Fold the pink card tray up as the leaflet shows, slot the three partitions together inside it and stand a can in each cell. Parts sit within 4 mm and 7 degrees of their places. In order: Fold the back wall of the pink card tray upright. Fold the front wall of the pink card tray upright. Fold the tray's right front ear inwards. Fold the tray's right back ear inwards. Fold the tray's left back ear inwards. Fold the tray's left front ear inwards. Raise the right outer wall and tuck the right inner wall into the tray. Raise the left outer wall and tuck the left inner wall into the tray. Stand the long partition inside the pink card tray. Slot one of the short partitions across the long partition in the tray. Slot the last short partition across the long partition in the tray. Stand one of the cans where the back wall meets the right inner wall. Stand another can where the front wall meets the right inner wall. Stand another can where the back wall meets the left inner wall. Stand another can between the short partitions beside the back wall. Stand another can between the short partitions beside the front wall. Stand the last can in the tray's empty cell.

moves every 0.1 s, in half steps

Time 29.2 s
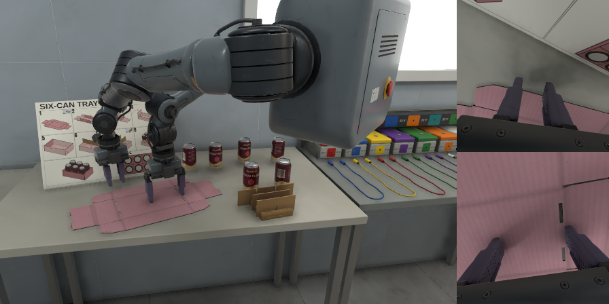C521 R451626473500600500588499547092e506521504 L405622489503600502581497559032e446525432

R502520492 L499510496e501500502
R501520496 L500532502
R502520499 L501538502500502500500
R502520499 L503520503
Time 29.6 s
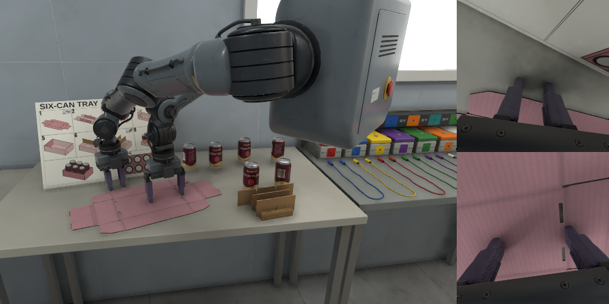C521 R450626473501600500588499547093e506521504 L405626489503600502581497559031e450529434

L500508500
hold
hold
L500506500
L500506498
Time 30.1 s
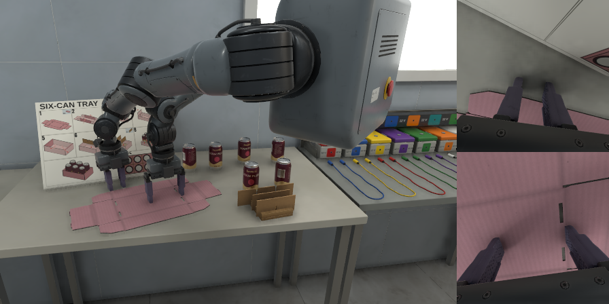C521 R450626473501600500588499547093e506521504 L405626489502600501581497559032e450529434

L505508487
L511504480
L511500480495500503500
L509496488492500508500
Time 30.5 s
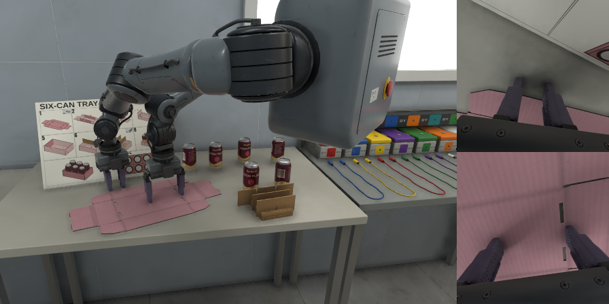C521 R450626473501600500588500548093e506521504 L406626487500600501581499558032e445526430

L510494494485504517500
L508494494485504517500e516500518
L508498494492502508500e508510508
L503500495e503512503
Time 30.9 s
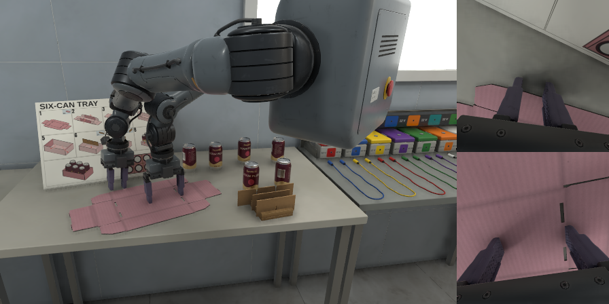C521 R450626473501600500588499548093e506521504 L407625487490599494582512556032e447525432

Le503512503
L507500498497510503500
L508500494494524509500
L509500498494532507500
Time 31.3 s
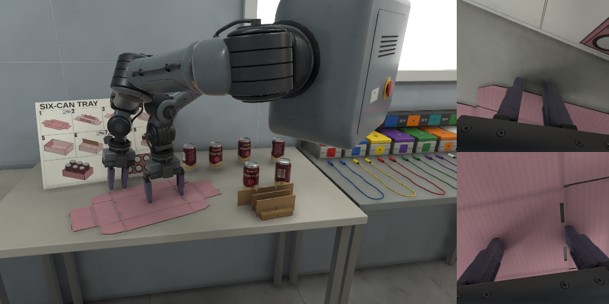C521 R450626473501600500588499548093e506521504 L407625487486599493586516548032e446525431

L509502498496532501500
L511498499500530492500
L511492497505528481500
L512488493507524473500
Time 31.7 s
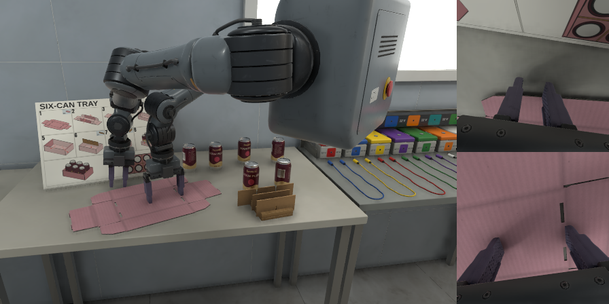C521 R450626473501600500588499548093e506521504 L407623488489599498595511528032e443523429

L513488489506522468500
L508486492504518466500
L511486490504514466500
L514486487505510470500
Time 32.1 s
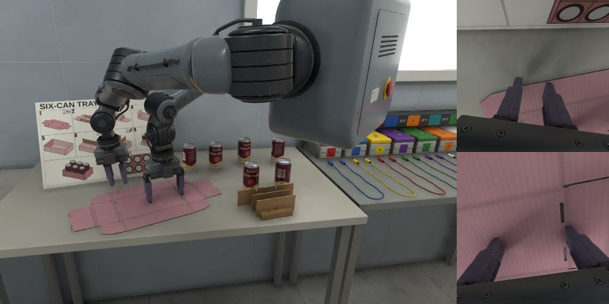C521 R450626473501600500588499548093e506521504 L409620486514599502598486515032e445524430

L514488479504504476500
L515490475502500484500
L516492471
L518494468
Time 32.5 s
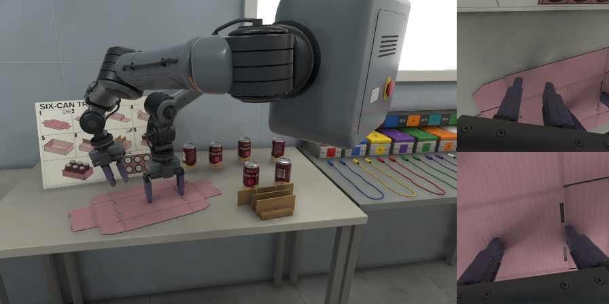C521 R450626473501600500588499548093e506521504 L412618481526597504596474513032e440522425

L519496464
L519502464
L522510462
L521516464
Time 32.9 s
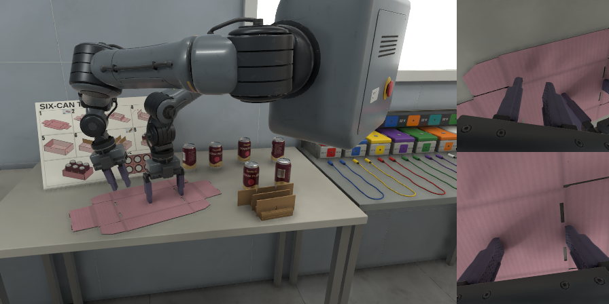C521 R450626473501600500588499548093e506521504 L416618473525597504596475513032e432520411

L518520468
L515520475
L511518482
L506514491
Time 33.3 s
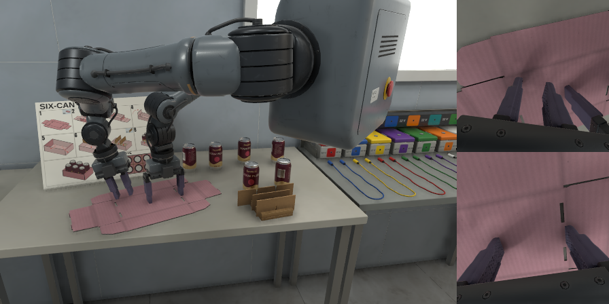C521 R450626473501600500588499548093e506521504 L419622467525597504596474513032e430522404

L505508497
L498492510
L490474524
L482470539
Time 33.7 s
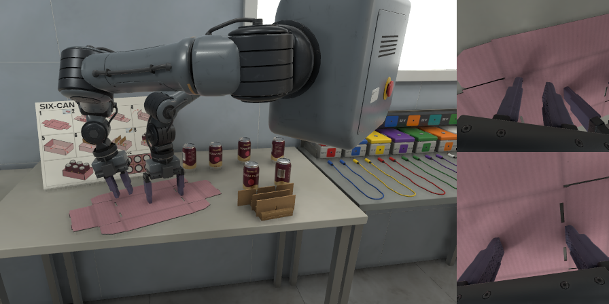C521 R450626473501600500588499548093e506521504 L418620470525597504596474513032e431521407

L476478546
L476488546
L479496542
L485482527
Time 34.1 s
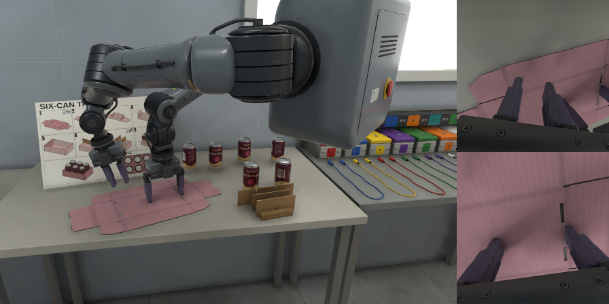C521 R450626473501600500588499548093e506521504 L413617479526597504596474513032e439521422

L491456512
L500458484500498502500
L517478457500494502500
L523488440500492502500
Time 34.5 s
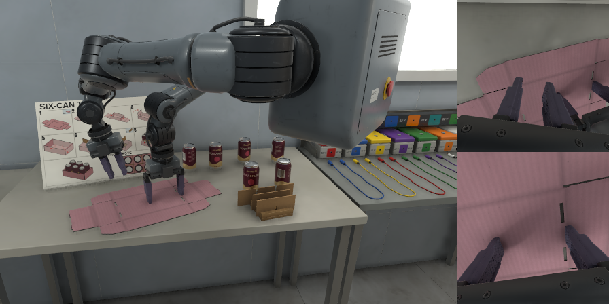C521 R450626473501600500588500548093e506521504 L413609477525597504596475515032e434516415

L531494427500492502500e453480391
L540498413500490502500e463486377
L547504403499488504500
L548508401499488506500
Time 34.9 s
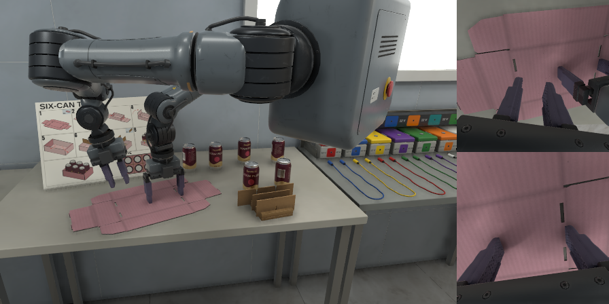C521 R450626473501600500588500548093e506521504 L420608458521598505595478523032e425514389

L550518405496490507500
L551532410496492509500
L552544414495494513500
L552548416494494515500
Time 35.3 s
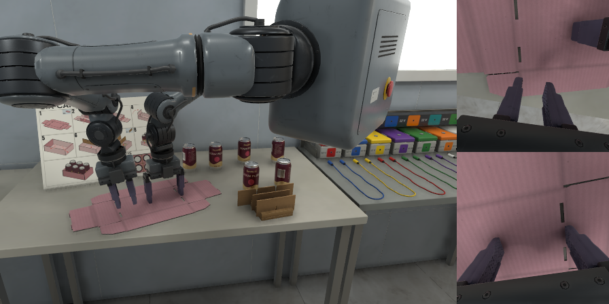C521 R450626473501600500588499548093e506521504 L430613441514599504595486529032e425516368

L545542429495494513500
L535532443495494511500
L521520464
L509508488500500502500
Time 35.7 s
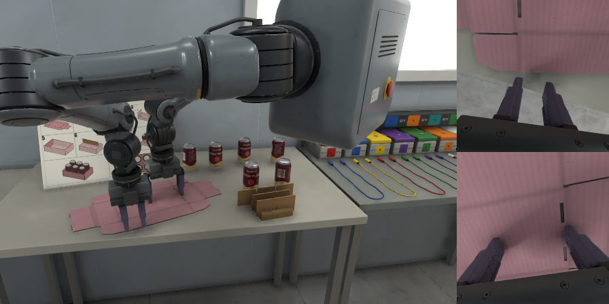C521 R450626473501600500588499548093e506521504 L438621426504600501594496534032e426520360

L502502499
hold
hold
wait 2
L503500503
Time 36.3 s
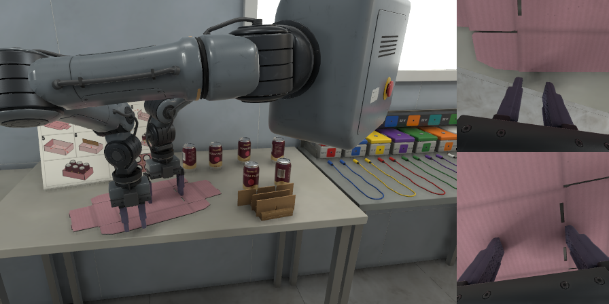C521 R450626473501600500588499548093e506521504 L438622426503600501594496533032e426520360

hold
L502502500
hold
hold
L505520497500496500500e499502504
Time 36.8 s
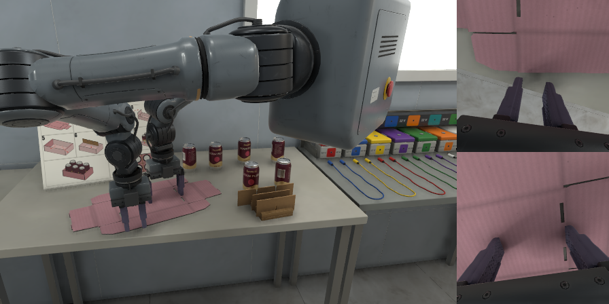C521 R450626473501600500588499548093e506521504 L439622426503600501594496533032e426520361

R505520503502500499500 L507538496500494500500
R508520500502496499500 L502528507500496500500
R509522498500492498500 L493510519500498502500
L493504521498500508500
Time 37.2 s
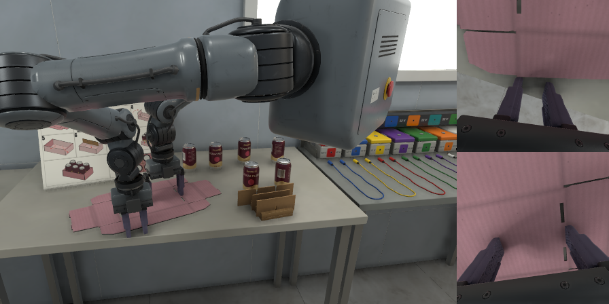C521 R450626473500600500587500549093e506521504 L439626426503600500593498537031e426521364

L496500516497500514500
L496496516495498519500
L496494517494494525500
L496496517498496518500
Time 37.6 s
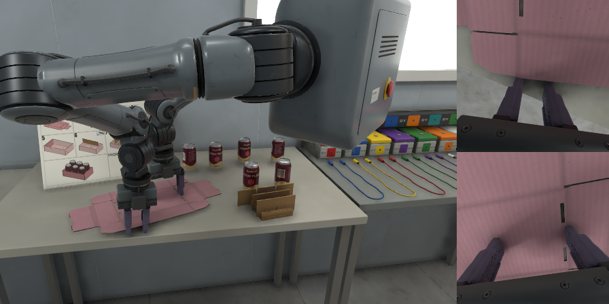C521 R450626473500600500587499549093e506521504 L439626427490599493591512539032e425522372

R509522498500494498500
L496500516505500503500
hold
L496500516505498503500
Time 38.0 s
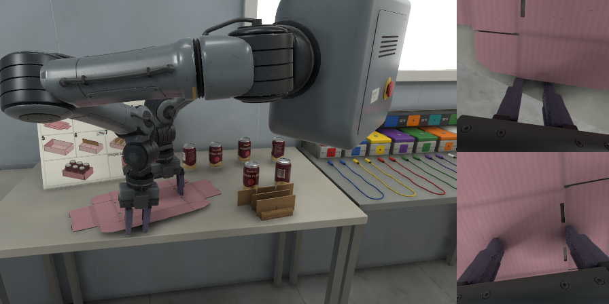C521 R450626473500600501587500549093e506521504 L438626427488599492591514539032e425522373

L496498517503486505500
L495498519502474507500
L498498516503470505500
L506498510504470501500e499492512
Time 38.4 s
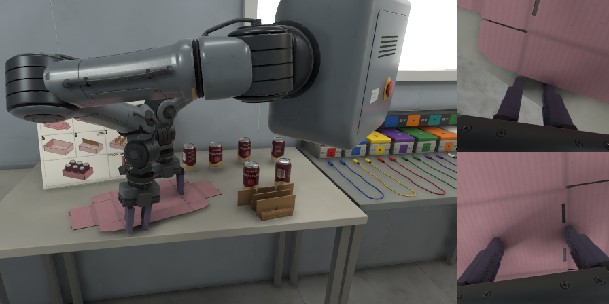C521 R450626473500600500587500550094e506521504 L438625428487599489583517553032e425522376

L506492510510472494500e498484485
L503484511518474486500
L501480513523476481500
L498480516524480479500
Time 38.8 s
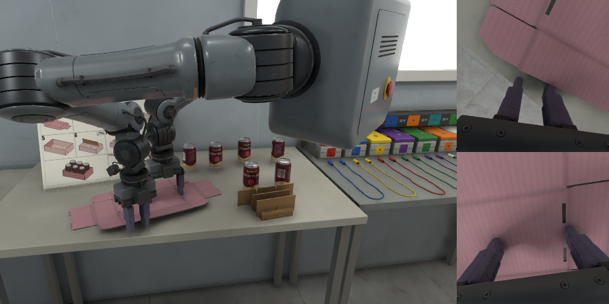C521 R450626473500600501587500550093e506521504 L439623428500600498571501570031e425520368

L497480520526482478500
R509520496501496496500 L494478523528484478500
R509520498501498496500 L491480527525490482500
L487482528522496487500
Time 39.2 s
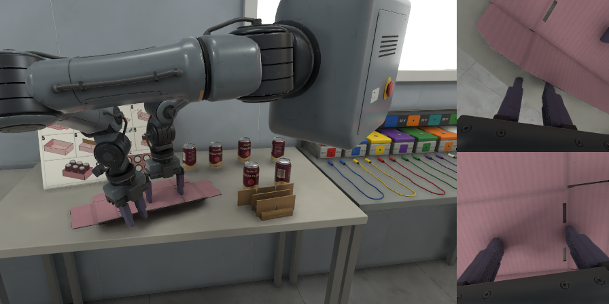C521 R450626474500600500587500550094e506521504 L438619432515598515564479574031e427520355

R509520498500500498500 L485484533514498493500
R509520498 L483488537507498498500
R509520498501498496500 L481492543
L479500544
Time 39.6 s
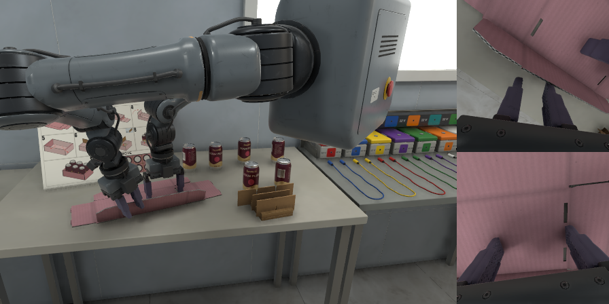C521 R450626474500600500587499549093e506521504 L434617439518597519563474573032e427520357

L479510542
L480514540
L481518536
L484524531
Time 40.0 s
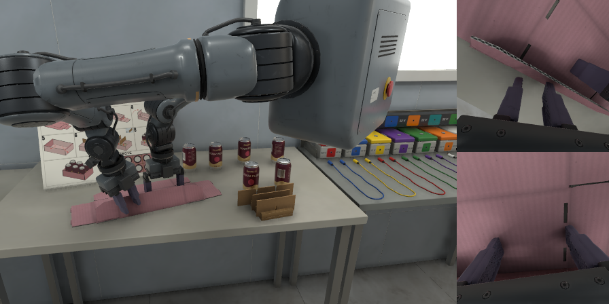C521 R450626474500600500587499549093e506521504 L430620446518597519563474573032e426521365

L488524524
L491518518e498502524
L495514511
L499512506
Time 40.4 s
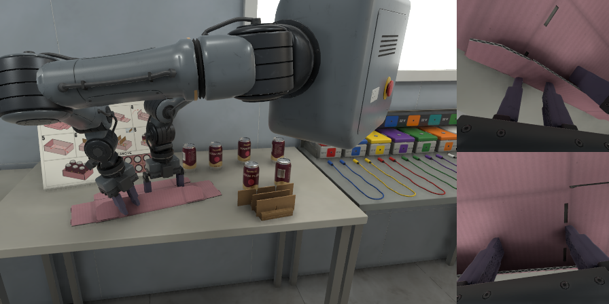C521 R449626474500600500588499548093e506521504 L429621449518596520563473573032e425522369

L506498493
L514482477
L524476461
L528480453
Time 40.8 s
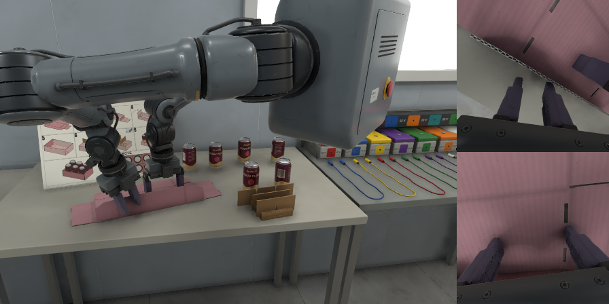C521 R449626474500600500588500548093e506521504 L432618443517597520563474573032e426520363

L528490453
L525494459
L516474471
L500454490500502500500
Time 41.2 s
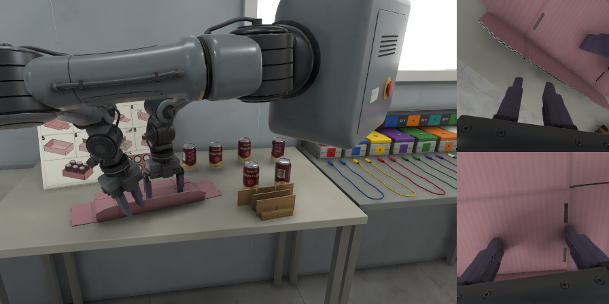C521 R449626474500600501588500548093e506521504 L436613436516597520563474573032e428519354

L477460527498506501500
L458478562496508501500
L449492582498510501500e479488600
L446502585497512503500
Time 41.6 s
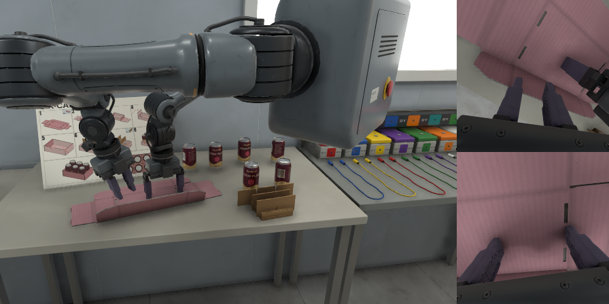C521 R449626474500600501588499548093e506521504 L426608449516597517568476569032e425515366

L443504589497512505500
L445510587495512505500
L450522586492510508500
L456536586491508510500
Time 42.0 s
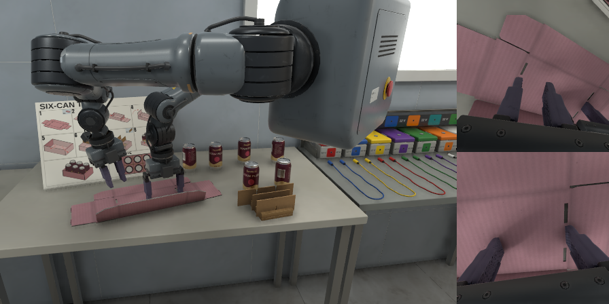C521 R449626474500600501588499548093e506521504 L413611469513599511575483564032e426516393

L458548586491508512500
L459550581488508514500
L469542566490506514500
L478532548493504511500
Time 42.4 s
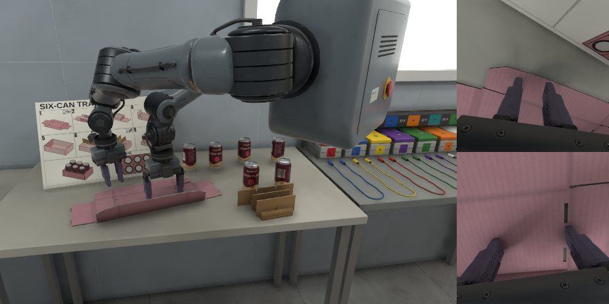C521 R449626474500600501588499548093e506521504 L405620486505600503579494561032e440522424

L485520525496502507500
hold
hold
hold
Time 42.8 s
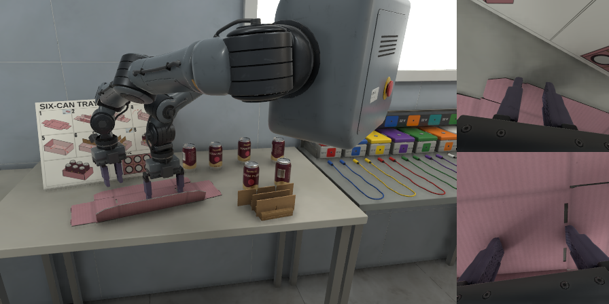C521 R449626474500600501588499548093e506521504 L404622488503600502579496561032e447527432

hold
L502502499
R509520498 L505504505500502500500
R508520500500498498500 L510506519500510500500
R508520502500500498500 L511506521500510500500
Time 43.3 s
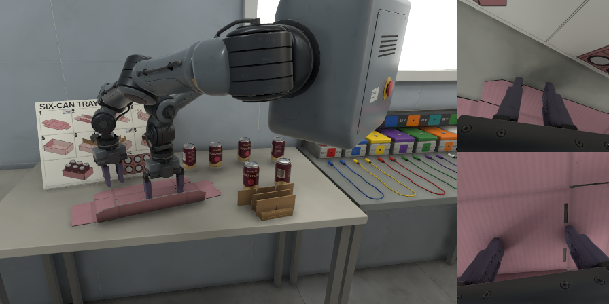C521 R449626474500600500588500548093e506521504 L404622489503600502580496560032e451528435

hold
hold
hold
L504502501
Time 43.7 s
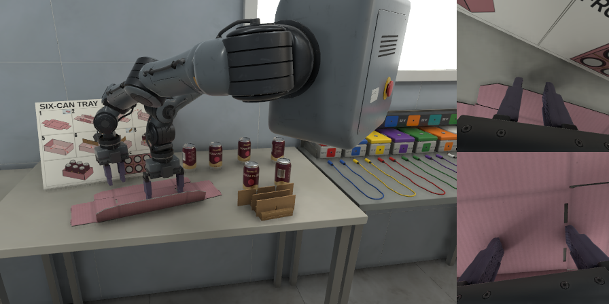C521 R449626474500600500588500548093e506521504 L405622491503600502582497557032e453529437

hold
hold
R506520501
Re501526496
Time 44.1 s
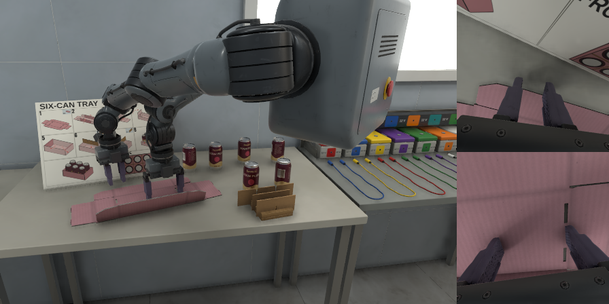C521 R449626474500600500588499548093e506521504 L405622492503600502582497557032e453529437

Re508540502
Re508544502
R507518504e508544502
R509504504500502498500e507530506
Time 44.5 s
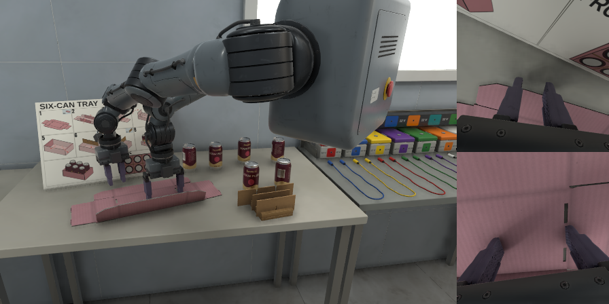C521 R450626474501600500588499548094e508527505 L405622492503600502582497557032e453529437

R515488508500504498500e510514517
R524484512500508498500e514500528 L506502508500504500500
R529490516500512498500e515490533 L506500516500508500500
R524498512500510500500e510490525 L507500514
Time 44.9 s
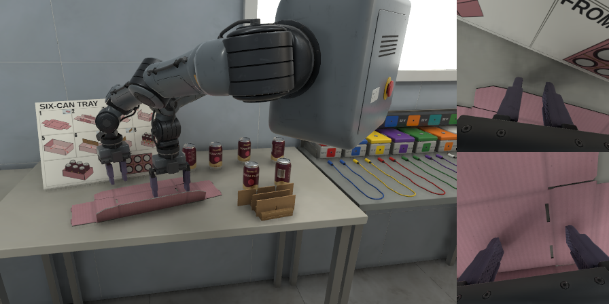C521 R454624476502600501590498543094e511528511 L406622493503600502584497554032e455530439

L503500505500502500500
hold
hold
R500500500
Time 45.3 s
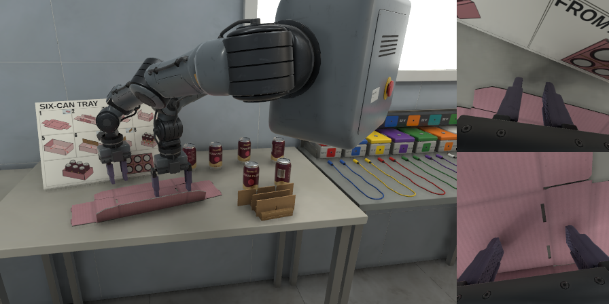C521 R455624477501600500591499541094e512528513 L406622494503600502584497553032e455530439

hold
R500506500 L500506500
R500516500 L500516500
R502524499 L500524500
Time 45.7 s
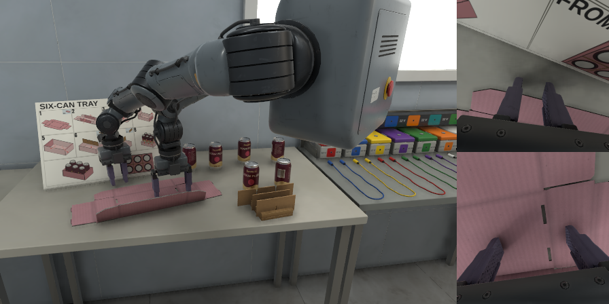C521 R455626477501600500591499541094e511528512 L406624494503600502584497554032e456531439

R502522499 L500522500e502512499
R502520500500502498500 L501516494e491500494
R501520502500508498500 L507510481e479492484
R501522504500510498500 L510506476498500501500e476490482
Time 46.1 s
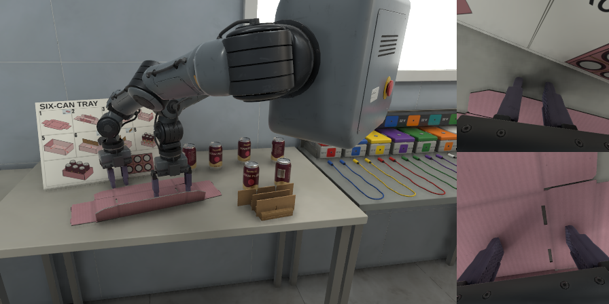C521 R455626477501600500592500539094e512529513 L407626493502600503585497553032e454531438

L512504478492500506500e486492490
L510500484486502513500e498488500
L511496488485504517500e501488504
L511496490488504514500
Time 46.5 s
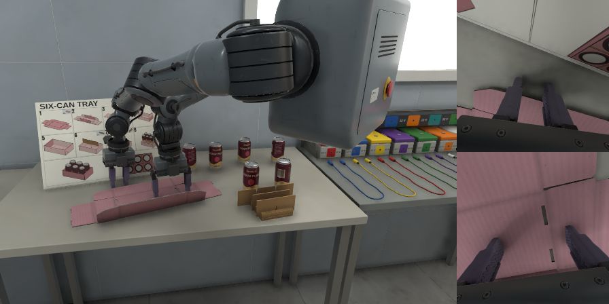C521 R455626477501600500592500539094e512529512 L407626492492600497586509551032e452529437

L511500490492500506500
hold
hold
L510500486496510499500
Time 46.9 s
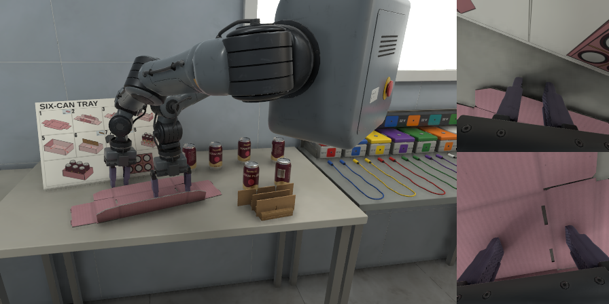C521 R455626477501600500592500539094e512529512 L407626491487599495586514549032e453528437

L510500484496522499500
L510500486496528499500
L508500492497530497500
L510496492499528487500
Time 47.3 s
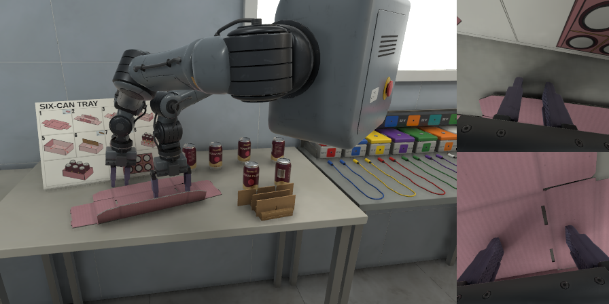C521 R455626477501600499592500540094e512529512 L407625491486599497594514532032e448525433

L511490490501524478500
L512486486503522472500
L513486483502520468500
L516488479501518465500
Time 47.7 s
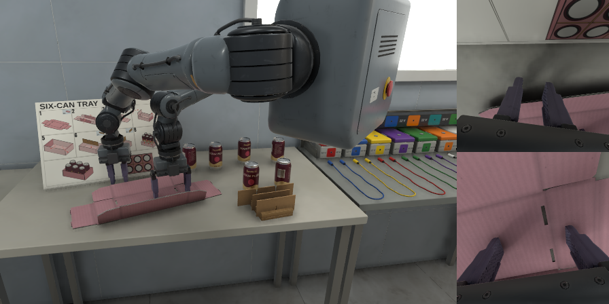C521 R455626477501600499592500540094e512529512 L408622490507600502599493515031e447524433

R506520508 L517486480502516466500
R507520506502504499500 L518486476501510469500
R507520506502502499500 L518490469500504475500
L520494460498498485500
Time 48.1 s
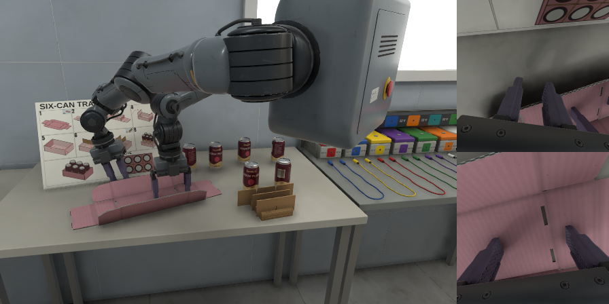C521 R455626477500600500591500541094e512529512 L410618487526596504596473510032e449526434

L523498450498496493500
L526504447
L525504451
L523506456
